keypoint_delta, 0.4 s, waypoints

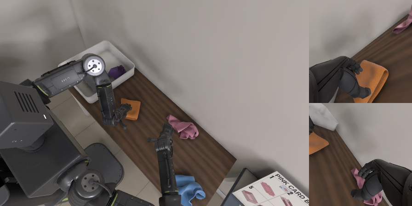R 169 898 273, 6 99 16, 35 -17 92, 40, tips 12 13 104, 18 65 105, 3 65 105, -11 65 102, -24 68 92. L -55 958 405, 9 98 17, -48 20 -85, 46, tips 12 -10 105, 17 -68 105, 4 -68 106, -11 -69 103, -23 -71 92. Base. Camera 1828, 11 89 45, 99 -13 0

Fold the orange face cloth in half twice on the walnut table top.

R500500492501499503498501495t500500500i500500500m500500500r500500500l500499499 L500524500498501496503499503t500500500r500499500 B500500500
